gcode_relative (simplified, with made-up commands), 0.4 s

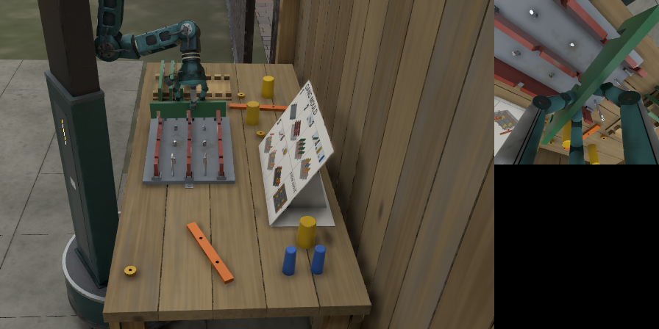R 220 -155 150, 4 6 -100, 41 91 7, 28, tips 0 -10 153, 30 17 153, -21 12 153. Base. Camera -591 -1558 1054, 49 65 -58, 82 -58 5

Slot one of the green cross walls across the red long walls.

G91 G1 X1.7 Y-3.0 Z-9.1 A0.0 B0.0 C0.0 S13.2
M100 (thumb) 0.0 10.8 -5.5
M100 (index) -3.7 -1.8 -1.3
M100 (middle) 6.0 -4.0 -1.9
